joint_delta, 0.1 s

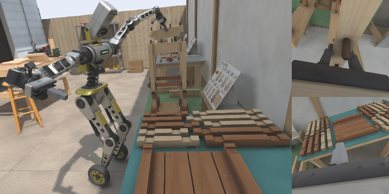R joints -12 79 46 42 -61 72 -68, 386 -739 634, 92 12 -37, 13 -99 2, 0. L joints -19 131 8 38 -52 83 -22, 422 661 807, 39 24 -89, -26 96 14, 38. Torso joints 398. Base. Camera 931 -1254 855, -36 87 -35, 93 35 -8

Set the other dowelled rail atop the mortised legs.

R501501497497502500498500 L527484485548487477514464
